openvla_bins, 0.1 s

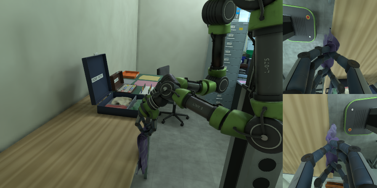R 27 151 890, -19 96 23, 97 21 -9, 0, tips 0 -4 145, 12 8 145, -12 6 147. L 14 176 813, -15 89 42, -97 -21 9, 0, tips 0 5 144, 12 -8 143, -12 -4 147. Base. Camera 1356, 5 -95 -31

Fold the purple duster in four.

122 129 129 128 128 128 1 128 128 128 128 128 128 128 128 128 122 130 129 128 128 128 0 128 128 128 128 128 128 128 128 128 128 128 128
